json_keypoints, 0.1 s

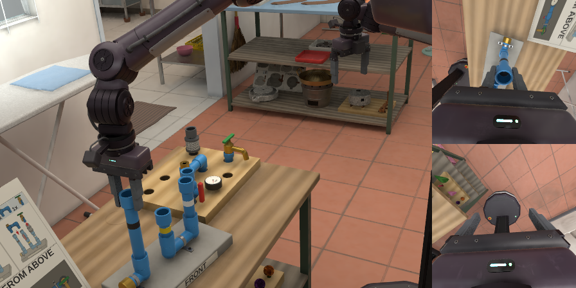R 371 -58 1015, 0 0 -100, 0 -100 0, 110. L 103 786 1032, 0 0 -100, 83 56 0, 34. Base. Camera -760 1041 1588, 79 -42 -45, -51 -86 -8
{"right": {"points": [371.3, -57.6, 1134.9, 371.0, 7.2, 1014.9, 371.0, -122.8, 1015.0]}, "left": {"points": [102.8, 785.4, 1151.6, 125.3, 800.7, 1031.6, 80.7, 770.5, 1031.5]}, "base": [0.0, 0.0, 0.000]}

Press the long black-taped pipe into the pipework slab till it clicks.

{"right": {"points": [371.2, -57.1, 1134.5, 370.9, 7.7, 1014.5, 370.9, -122.3, 1014.6]}, "left": {"points": [101.8, 787.4, 1152.3, 131.8, 808.5, 1032.2, 70.5, 767.1, 1032.4]}, "base": [0.0, -0.1, 0.000]}
